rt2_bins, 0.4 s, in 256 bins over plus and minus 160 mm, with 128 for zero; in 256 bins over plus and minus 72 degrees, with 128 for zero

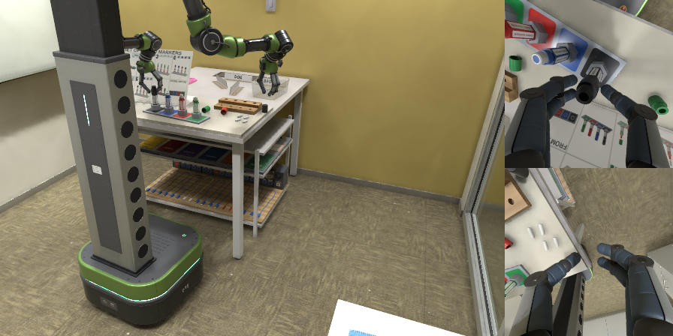R 483 -404 937, 0 0 -100, -25 -97 0, 24, tips 0 -21 145, 12 20 147, -12 20 147. L 404 192 881, 9 -23 -97, -36 90 -25, 34, tips 0 26 146, 12 -25 147, -12 -25 147. Base. Camera -1124 -1146 1437, 80 40 -45, 46 -89 2

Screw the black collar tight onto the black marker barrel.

0 128 128 128 128 128 128 207 128 128 128 128 128 128 128 128 128 127 126 128 128 128 208 186 128 128 128 128 128 128 128 128 128 128 128 128
